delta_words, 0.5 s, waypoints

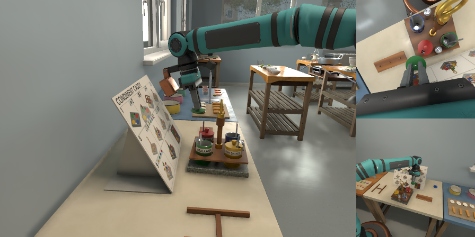R 74 235 879, 25 97 -7, -28 0 -96, 13. Camera 408, 0 31 95, 100 -1 0

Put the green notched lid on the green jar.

R right 7 up 16 near 120 ccw 43 close 13
